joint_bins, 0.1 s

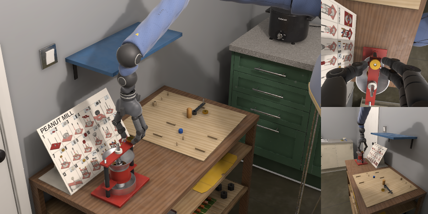R joints 95 24 -119 84 -64 7 -1, 859 -149 1013, 0 0 -100, -87 49 0, 35, tips 0 -29 176, 15 29 178, -15 28 178. Torso joints 921. Base. Camera 714 1522 2129, 1 -86 -51, -100 0 -1

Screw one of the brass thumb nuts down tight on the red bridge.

133 126 119 130 135 132 92 59 128 128 128 128 128 128 128 128 128 127 128 128 128
